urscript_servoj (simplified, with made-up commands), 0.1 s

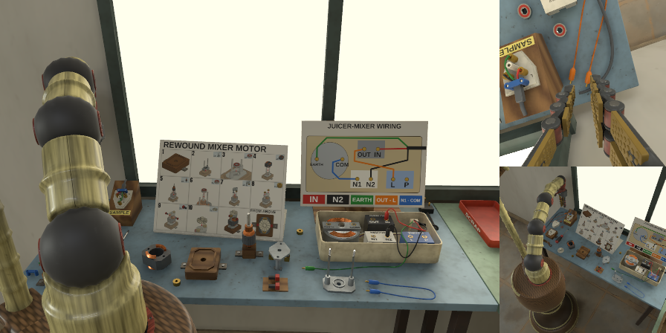R joints -58 50 22 41 1 68 39, 444 672 146, -4 -2 -100, -32 95 -1, 21. Torso joints 252. Base. Camera -227 -553 792, 70 57 -44, 63 -78 -2
servoj([-1.0118, 0.8690, 0.3898, 0.7243, 0.0197, 1.1908, 0.6785])
rq_move(215)
set_torso([0.252])
set_base([0.000, 0.000, 0.0000])

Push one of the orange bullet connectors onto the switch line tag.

servoj([-1.0229, 0.9797, 0.3702, 0.6563, 0.0104, 1.1429, 0.8063])
set_base([0.000, 0.000, 0.0001])
